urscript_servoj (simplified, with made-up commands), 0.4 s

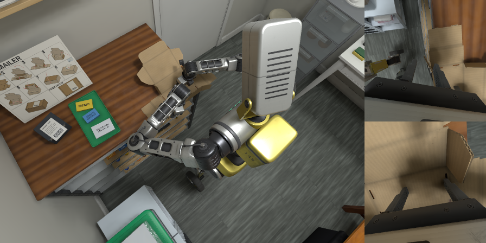R joints 52 20 -69 93 46 -92 65, 459 -59 876, 18 0 -98, -3 -100 0, 90. L joints 58 34 -72 125 59 -115 148, 345 140 956, 12 21 -97, 92 -40 3, 42. Torso joints 473. Base. Camera 27 400 1921, 23 -26 -94, -66 -75 5
right: servoj([0.9128, 0.3553, -1.1993, 1.6234, 0.7966, -1.6128, 1.1294])
right: rq_move(46)
left: servoj([1.0206, 0.5995, -1.2548, 2.1809, 1.0314, -1.9996, 2.5754])
left: rq_move(158)
set_torso([0.473])
set_base([0.000, 0.000, 0.0000])

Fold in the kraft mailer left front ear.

right: servoj([0.9003, 0.3562, -1.2066, 1.6063, 0.7900, -1.5898, 1.1220])
left: servoj([1.0657, 0.6197, -1.4236, 2.1062, 0.9978, -1.8351, 2.5791])
